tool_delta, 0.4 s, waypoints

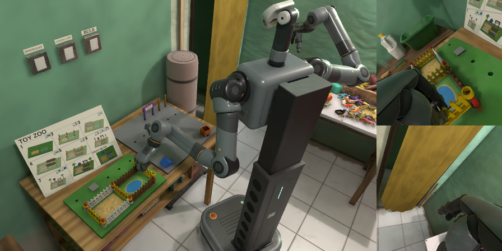R 616 622 1476, 1 100 0, -9 0 100, 96, tips 17 -13 122, 29 106 123, 6 107 125, -18 107 121. L -188 1009 900, -2 100 5, 65 -3 76, 0, tips 17 -39 123, 24 -54 125, 6 -53 124, -13 -42 57. Base. Camera 1107, 2 64 77, 100 -3 0

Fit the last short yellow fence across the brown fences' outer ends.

R500500499t500500500 L500500502499499501500t503477490i499513495m500511494r500501500 B500500500
